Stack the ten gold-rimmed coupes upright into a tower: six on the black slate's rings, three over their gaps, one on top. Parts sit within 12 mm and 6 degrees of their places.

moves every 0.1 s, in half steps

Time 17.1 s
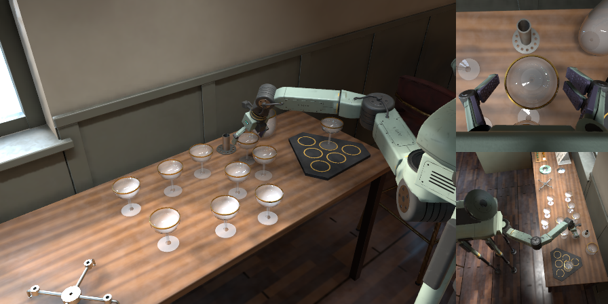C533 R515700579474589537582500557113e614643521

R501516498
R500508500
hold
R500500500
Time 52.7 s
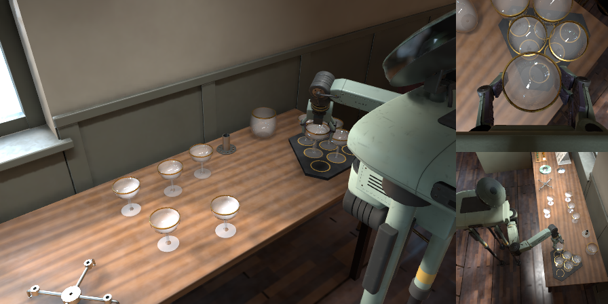C533 R580683562511592539596500471087e649640491

R543506502501520498500
R528502502500512500500
R517502501500508500500
hold
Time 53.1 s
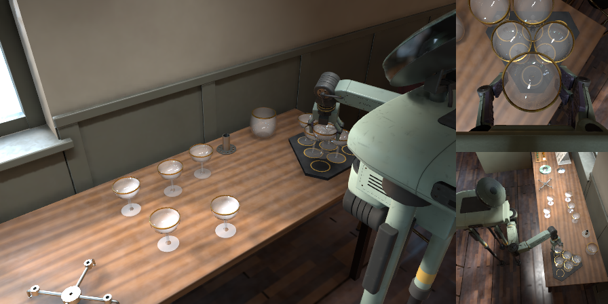C533 R587684563516591537592500461087e651640489

R503500499
hold
R500498500
R498502499
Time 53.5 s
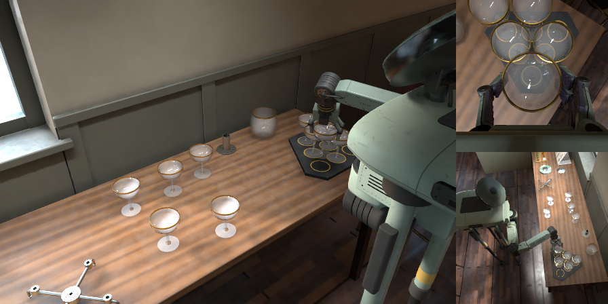C533 R587684563516591537592500461087e652640489

R498512499
R500526500
R500542500
R500550500
